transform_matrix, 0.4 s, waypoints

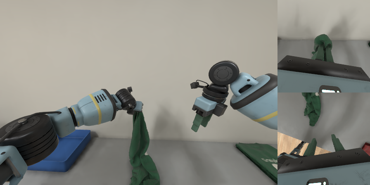R 499 -210 458, 18 12 -98, 56 -83 0, 51. L 735 51 410, 77 -19 -61, -24 -97 0, 5. Base. Head 3 14. Camera 120 5 683, 97 5 -25, 5 -100 0
right matrix: 0.807 0.564 0.177 0.499 0.552 -0.826 0.116 -0.210 0.212 0.004 -0.977 0.458; gripper: 0.051
left matrix: 0.591 -0.238 0.771 0.735 -0.144 -0.971 -0.190 0.051 0.794 0.001 -0.608 0.410; gripper: 0.005
base: 0.000 0.000 0.000
head: 0.052 0.250

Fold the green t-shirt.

right matrix: 0.807 0.564 0.177 0.498 0.552 -0.826 0.116 -0.210 0.212 0.004 -0.977 0.458
left matrix: 0.604 -0.239 0.761 0.738 -0.150 -0.971 -0.185 0.051 0.783 -0.002 -0.622 0.364; gripper: 0.003
base: 0.000 0.000 -0.001
